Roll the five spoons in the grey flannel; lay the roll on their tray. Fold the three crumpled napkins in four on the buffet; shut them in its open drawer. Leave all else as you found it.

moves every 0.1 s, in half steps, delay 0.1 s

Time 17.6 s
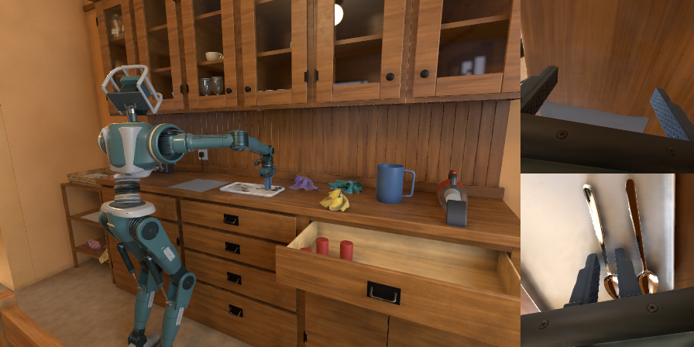C511 R507596637500600500550500586019e473520572 L340571720500600500554500584110e267519702

hold
R500500500500500500495
hold
R500500500500500500497
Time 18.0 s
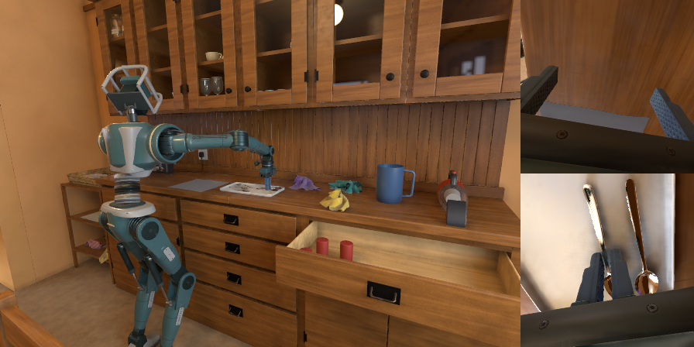C511 R507596636500600500550500586009e473520572 L340571720500600500554500584110e267519702

hold
R500500500500500500497
hold
hold
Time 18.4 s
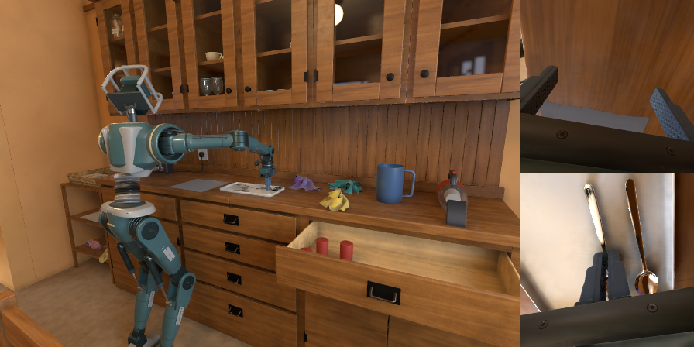C511 R507596637500600500550500586004e473520572 L340571720500600500554500584110e267519702

R500500500500500500505
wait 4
R500494500
R500486500
R500476500
R498468499
R498464499
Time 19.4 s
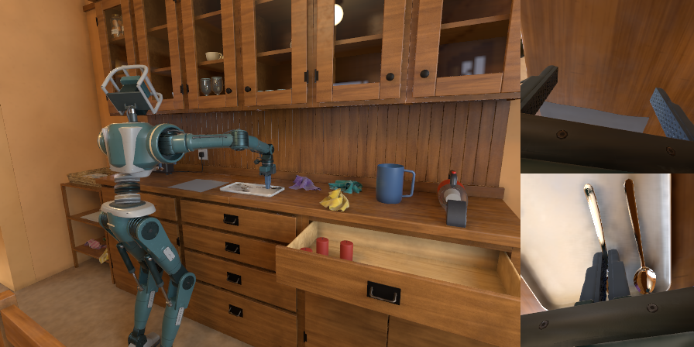C511 R507593637500600500550500586004e473519572 L340571720500600500554500584110e267519702

R497464501
R490476506
R480488512e500490504
R470496520e498486508
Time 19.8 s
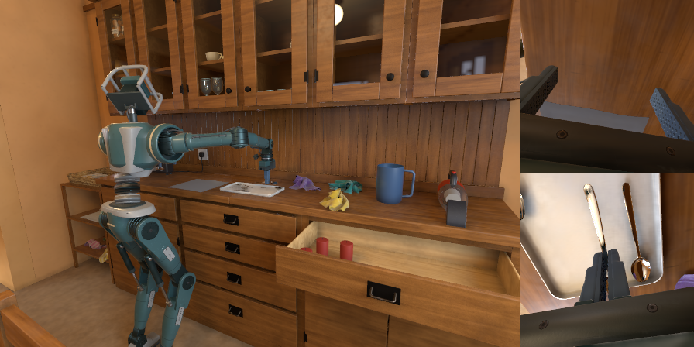C511 R506586637500600500551500586004e473517571 L340571720500600500554500584110e267519702

R458500526e499492511
R448500532
R438500538
R431500544
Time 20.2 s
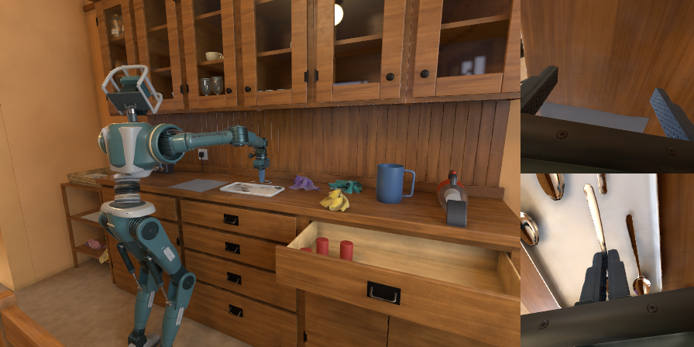C511 R497586643500600500550500586004e473515573 L340571720500600500554500584110e267519702

R428500545
R426500545
R425500547500502500500
R425500547e490488546
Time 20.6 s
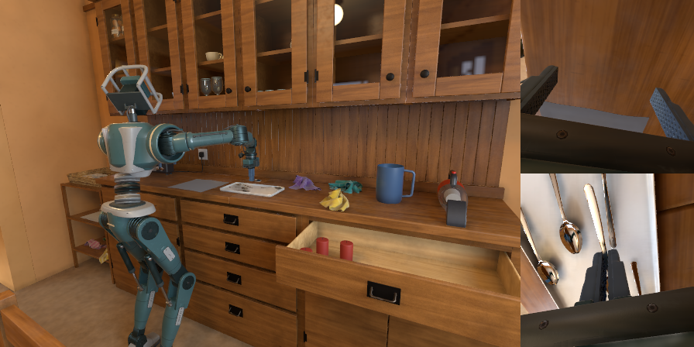C511 R482586652500600500550500586004e473514579 L340571720500600500554500584110e267519702

R426500545
R426500545
R425500547
R425500547500502500500
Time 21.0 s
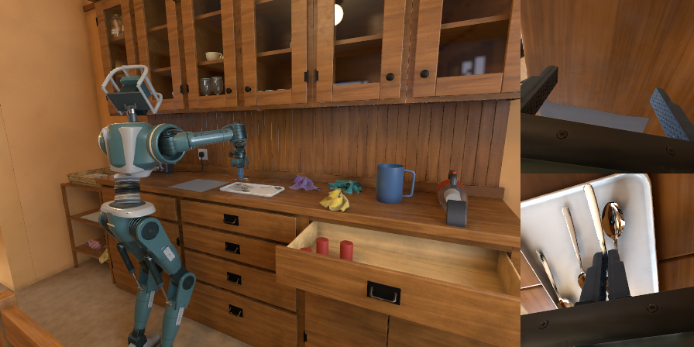C511 R465586663500600500551500586004e470513590 L340571720500600500554500584110e267519702

R426500545
R426500545
R427500546
R427500546
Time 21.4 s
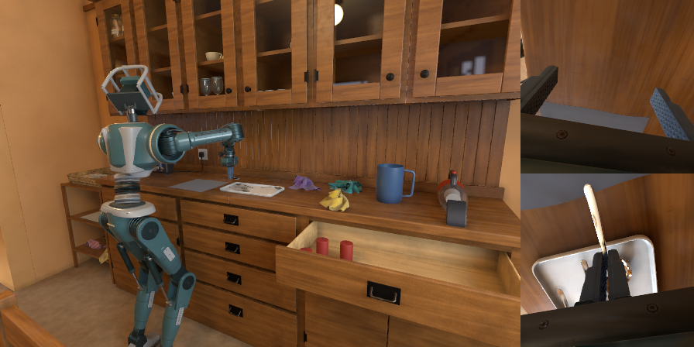C511 R449586673500600500552500585004e465513602 L340571720500600500554500584110e267519702

R426500545
R426500545500502500500e459496560
R426500545
R428498545
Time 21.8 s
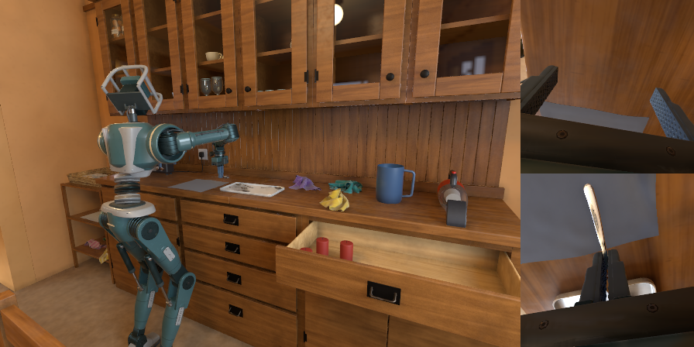C511 R433586683500600500553500585004e458513614 L340571720500600500554500584110e267519702

R432500542
R444500537
R452502529
R461510525
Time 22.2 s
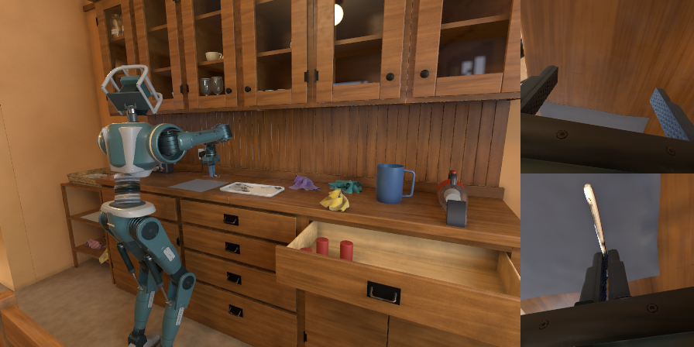C511 R418586692500600500553500585004e448514625 L340571720500600500554500584110e267519702

R466520519
R470524516
R475520514
R483514512
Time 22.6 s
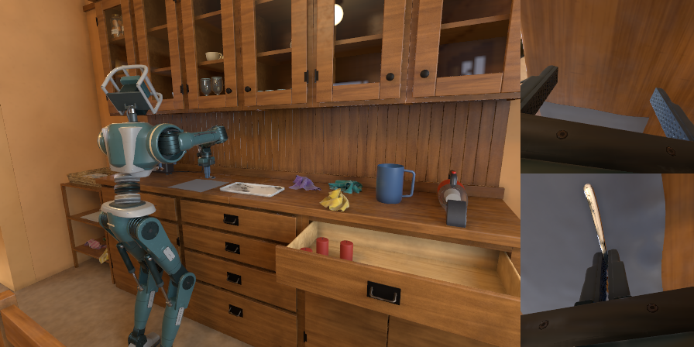C511 R411589697500600500553500585004e442516631 L340571720500600500554500584110e267519702

R488510505
R495504502
hold
hold
